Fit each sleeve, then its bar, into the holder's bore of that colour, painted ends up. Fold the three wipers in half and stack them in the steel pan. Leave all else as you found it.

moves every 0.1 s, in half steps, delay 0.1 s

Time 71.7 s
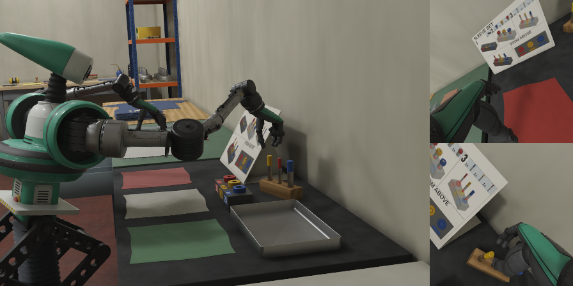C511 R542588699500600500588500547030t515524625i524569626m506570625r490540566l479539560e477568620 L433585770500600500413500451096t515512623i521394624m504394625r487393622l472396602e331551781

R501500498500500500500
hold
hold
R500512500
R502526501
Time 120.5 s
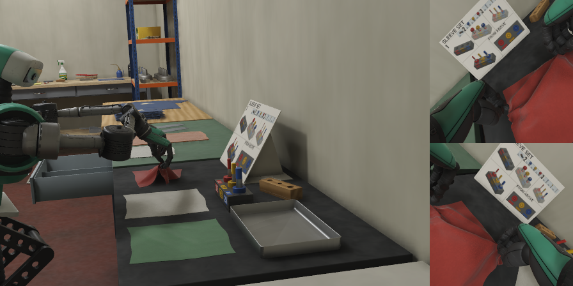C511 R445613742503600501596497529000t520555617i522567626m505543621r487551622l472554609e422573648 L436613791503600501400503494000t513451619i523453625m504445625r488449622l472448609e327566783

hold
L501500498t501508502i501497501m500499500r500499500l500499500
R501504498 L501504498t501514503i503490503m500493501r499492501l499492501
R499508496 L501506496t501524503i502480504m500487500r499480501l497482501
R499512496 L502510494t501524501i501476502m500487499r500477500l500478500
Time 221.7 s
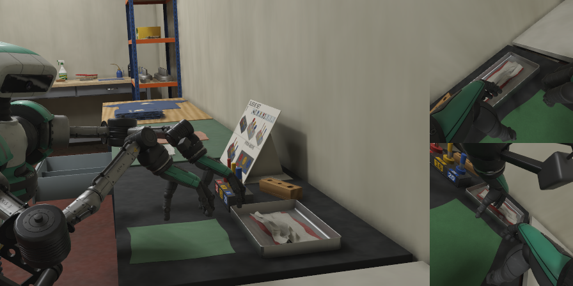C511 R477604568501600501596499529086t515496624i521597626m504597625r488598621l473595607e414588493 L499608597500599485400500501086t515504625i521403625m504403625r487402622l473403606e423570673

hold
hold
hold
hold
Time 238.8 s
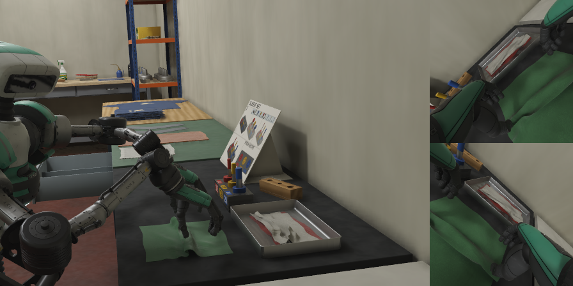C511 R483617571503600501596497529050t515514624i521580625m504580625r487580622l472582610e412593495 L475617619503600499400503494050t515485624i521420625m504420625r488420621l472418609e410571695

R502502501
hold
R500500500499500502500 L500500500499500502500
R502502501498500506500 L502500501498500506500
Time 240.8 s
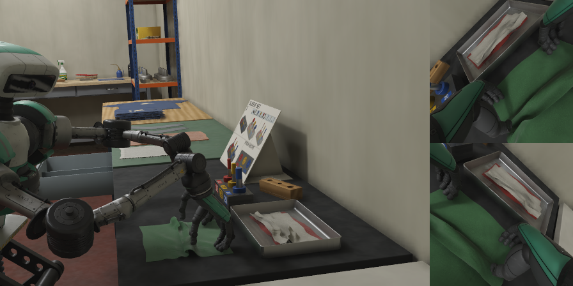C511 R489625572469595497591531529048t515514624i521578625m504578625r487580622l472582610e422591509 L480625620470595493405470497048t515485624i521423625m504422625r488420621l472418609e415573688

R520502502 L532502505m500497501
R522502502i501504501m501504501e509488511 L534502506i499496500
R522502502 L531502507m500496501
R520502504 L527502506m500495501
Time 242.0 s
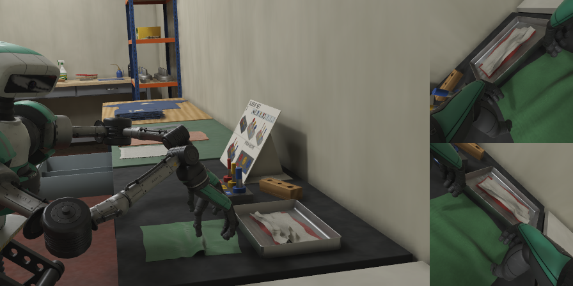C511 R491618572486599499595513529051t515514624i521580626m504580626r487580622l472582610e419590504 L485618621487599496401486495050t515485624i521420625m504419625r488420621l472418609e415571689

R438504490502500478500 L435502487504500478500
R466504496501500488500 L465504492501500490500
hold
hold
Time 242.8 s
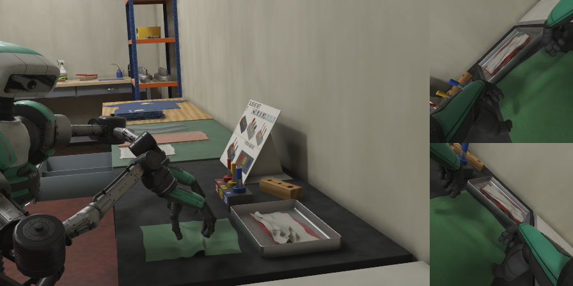C511 R480619570503600501596497529047t515516624i521578626m504578626r487578622l472582610e410594493 L473619619503600499400503495052t515487624i521419626m504419625r487419621l472416609e409571695

R506542495t500501500i500498500m500498500 L509542498502500501500
R505540497m500499500 L506540500
R501530498 L502532501
R500520500t500498500 L500522500
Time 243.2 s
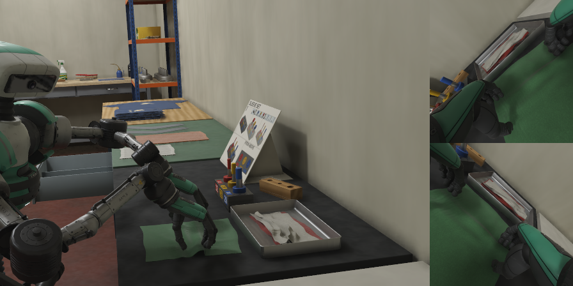C511 R481625569503600501596497528041t515520624i521575625m504575626r488577622l472578610e409596492 L475626619502600500400502495058t515489624i521417626m504417625r487416621l472414609e410574694

R498516499 L498516499
hold
hold
Lt502502501
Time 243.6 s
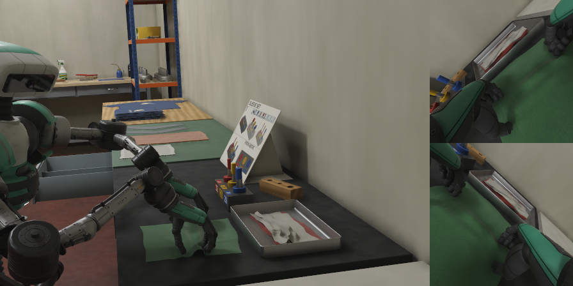C511 R481627569503600501596497529041t515519624i521575626m504576626r488577622l472578610e408596492 L475628619503600500400503495057t514489624i521417626m504416625r487416621l472414609e410575694

hold
Rt501498501
Rt501503501i500494500m500495500r500495500l500497500 Lt501496500i500505500m500505500r500505500l500506500
hold
Rt500504501i500494500m500494500r500495500l501497500 Li500505500m500505500r500505500l500505500
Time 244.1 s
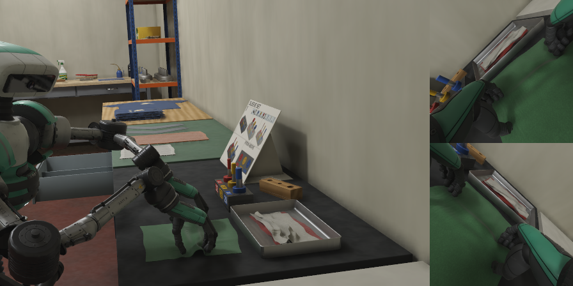C511 R481627569503600501596497529040t515519624i521574626m504574626r488576622l472578610e408596492 L475628619502600500400502495056t514489625i521418626m504418625r487417621l472416609e410575694

R502514499t500505500i500494500m500494500r500495500l501496500 L501512502t501495500i500505500m500505500r500505500l500505500
Ri500494500m500494500r500495500 Li500505500m500505500r500505500l500506500
R502514499t501503500i500494500m500494500r500495500l500497500 Li500506500m500505500r500505500l500505500
Rt500502500i500494500m500494500r500495500l500496500 Lt501495500i500506500m500506500r500505500l500505500
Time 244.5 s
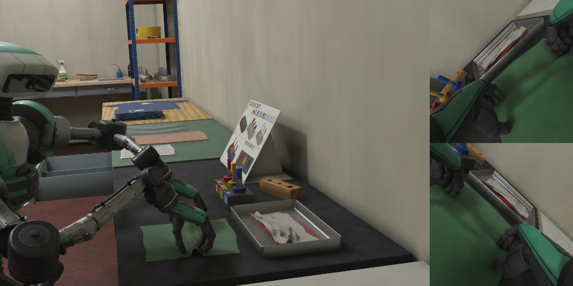C511 R480627569502600501596497529031t515520625i521566626m504566626r488568622l473573610e408596492 L475628619502600500400502495049t514488624i521424626m504423626r488425622l472424609e410575694

Ri500494500m500494500r500495500 Li500506500m500506500r500505500l500505500
Ri500494500m500494500r500494500l500495500 Lt501494500i500507500m500506500r500505500l500505500
Ri500493500m500494500r500494500l500495500 Lt501498500i500507500m500506500r500505500l501505500
Ri500493500m500494500r500494500l500494500 Li500504499m500506499r500505500l501505500
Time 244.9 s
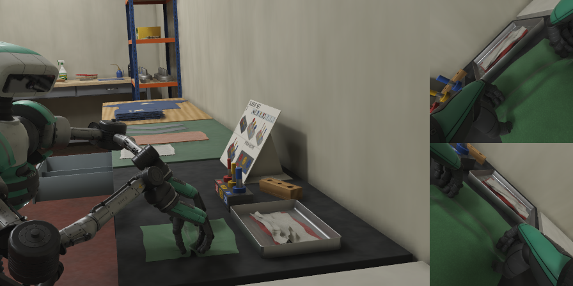C511 R480627569502600501596497529023t515520625i521558626m504558626r488561622l473567610e408596492 L475627619503600500400503495044t514488625i521428626m504430626r488432622l472431609e410575694

Ri500493499m500494499r500494500l500494500 Lm500506500r500505500l500505500
Ri500492498m500493499r500494500l500494500 Lm500506500r500505500l500505500
Rm500494499r500494500l500494500 Lm500506500r500505500l500505500
Rm500495500r500494500l500494499 Lt501489499i500504499m500503499r500502500l500501500
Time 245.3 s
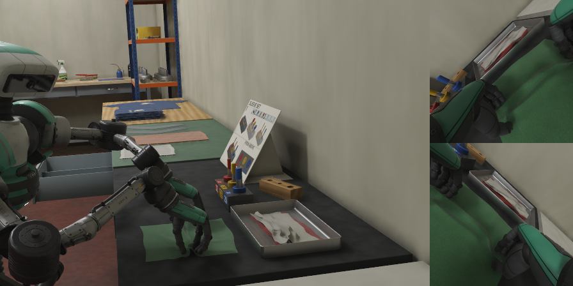C511 R481627569503600501596497529016t515520625i521550625m504552625r487554622l472561610e408596493 L475628619503600500400503495040t514489624i521432625m504435626r488437622l472437609e410575694

Rt501514498i499497499m500499499r500495500l500491499 Lt502472495i499512497m500507497r500501500
Rt503530492i498490495m500495497l500492500 Lt504458488i499519494m500511495
Rt505544484i497482491m500491495 Lt505455486i499518494m500511496r500502500l500501500
Rt505543481i498483490m501491495 Li499514495m501509497r500505500l500505500
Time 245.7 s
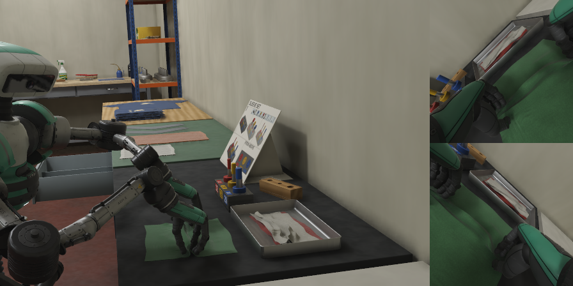C511 R480627569502600501596497529000t515529624i520543623m504546623r487548622l472550609e408596492 L474628619503600500400503495001t516461619i521446622m504444622r488440622l472438609e410575694

Rt505538482m501492496 Li499513495m501509498r500506500l500506500
Rt505539481m502493497 Lt502479490i500516495m501510497r500506500l500506500
Lt503477489m500511497r500505500l500505500
Rt505536482 Lt502476488i499518493m500512496r500505500l500505500
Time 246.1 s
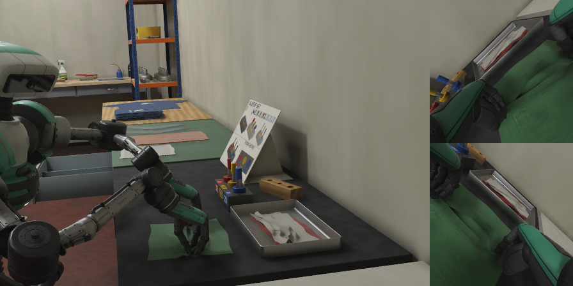C511 R481627569503600501596497529000t515534623i521545624m505544623r487547622l472549609e408597492 L475628618503600500400503495000t517460620i520446623m505446624r487446622l472444609e410575694

Lt501473487i497518492m500512496r500505500l501505500
Lt501472486i495519492m501510496r500504500
Li496520491m501510496
Lt502471485i498521491l500501500
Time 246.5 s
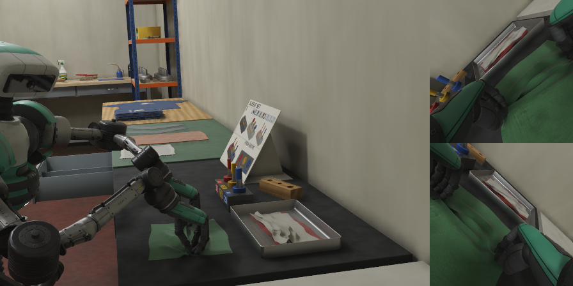C511 R481627570503600501596497529000t515535623i521546624m504544623r487547622l472549609e408597492 L475628619503600500400503495000t518461621i521447624m504452624r487452622l473450609e410575694

R502504499 L500506500t501470484i497521490m499511495
R502498499 L500500500i497522490
R502494499 L501496502t501469484m499510495
R501490498t505535482i497480489 L499490502t501469484i498524489m500509495
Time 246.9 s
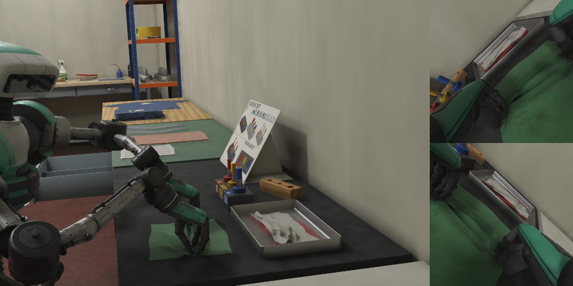C511 R481627570503600501596497529000t515536623i521546624m503544623r487547622l472549609e408597492 L475628619503600500400503495000t520461621i521447625m505455623r487453622l472451609e410575694

R499484498 L500484500t500469484i497525488
R498476499e507486498 L498476499i497527488m501506497
R500468500t505535482e511482499 L500468500i497527487
R500460500 L500460500t501469483i497528487
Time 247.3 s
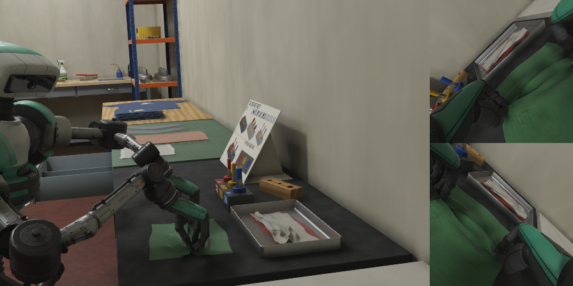C511 R481623569503600501596497528000t515536623i521546624m503544624r487547622l472549609e409594492 L475624619503600500400503495000t520458622i521446627m505459622r487453622l472451609e410573694

R500456500 L500456500e501478502
R499454502 L500454500e502476501
R499462502 L500464500
R500476500 L500476500i497528486
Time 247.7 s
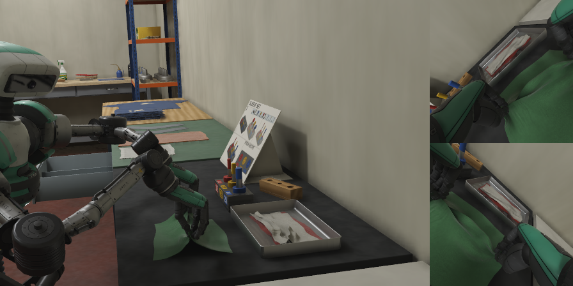C511 R481616569503600501596497528000t515537623i521547624m503545624r487547622l472549609e411592492 L475616619503600500400503495000t520458622i522446627m505460622r487453622l472451609e410570694

R500490500 L500488500
hold
hold
hold
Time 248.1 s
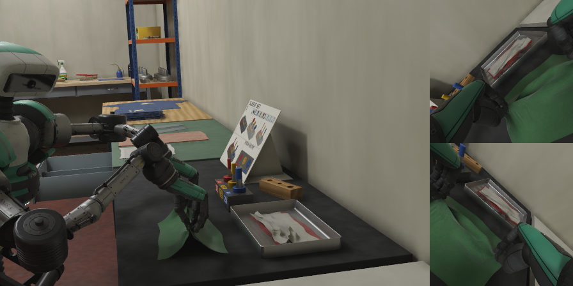C511 R481612569503600501596497529000t515537623i521547624m503545624r487547622l472549609e412591493 L475613619503600500400503495000t520457622i521446627m505460622r487453622l472451609e410569694

hold
R500490500 L500492500
R500480500501500498500 L500480500499502496500
R499458502502500494500 L499460498500506494500
R497442503503500490500 L497442497501508490500
R497424503503500488500 L497424495500508487500
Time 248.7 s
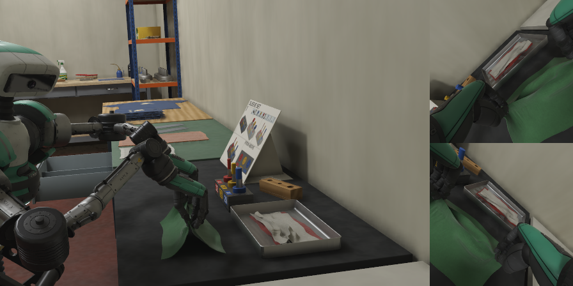C511 R481609570504600502596495529000t515537623i521547624m503545624r487547622l472549609e412589493 L475609619505600500400505496000t520457622i521446627m505460622r487453622l472451609e410568695

R497416503504500487500 L499416498500508487500e495468509
R497418503504500487500 L499418498500510487500e493468508
R497430503503500488500 L499430498501508490500e497474503
R499448502502500492500 L499450498500506492500e497482503
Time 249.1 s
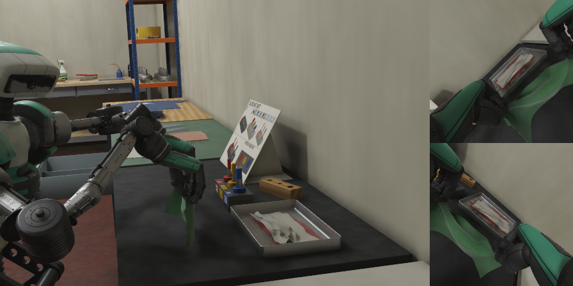C511 R481593570513599504595486528000t515537623i521546624m503545624r487547622l472549609e415585493 L475593618514599499401514502000t520457622i521446627m505460622r487453622l472451609e409562696

R500470500501500496500 L499472498499504496500
R500488500 L501486498
R500494500
hold
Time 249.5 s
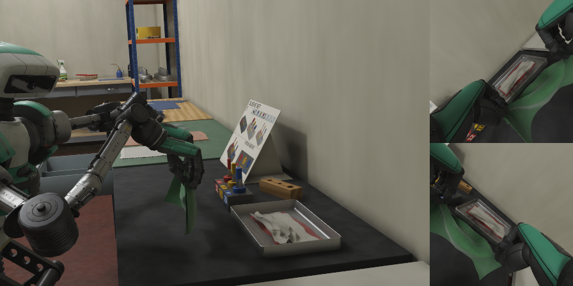C511 R481585571517598505594482528000t515537623i521546624m503545624r487547622l472549609e416583493 L475586618518598499402518505000t520457622i521446627m505460622r487453622l472451609e409560697

hold
hold
hold
hold
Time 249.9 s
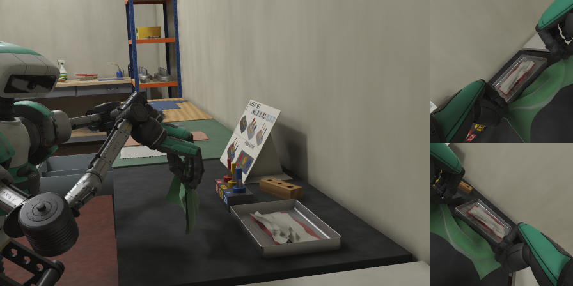C511 R480585571517598505594482528000t515537623i521546624m503545624r487547622l472549609e416583493 L475585617517598499402518505000t520457622i521446627m505460622r487453622l472451609e409559697

hold
hold
hold
B502500500
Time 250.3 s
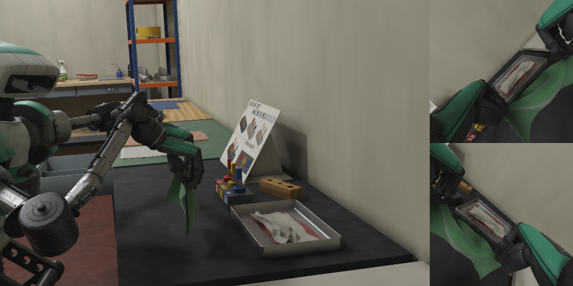C511 R480585571517598505594482528000t515537623i521546624m503545624r487547622l472549609e416583493 L475586617517598499402517505000t520457622i521446627m505460622r487453622l472451609e409559697

B508501500
B516503499
B525504499
L506504502500500500500 B531505499
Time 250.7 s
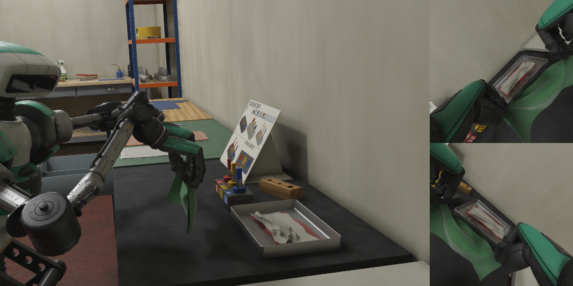C511 R483585571517598505594482528000t515536623i521546624m503545624r487547622l472549609e419583494 L477585618518598499402518506000t520457622i521446627m505460622r487453622l472451609e412559697

B534506499
L502500501 B534506499
B533506499
B530505499
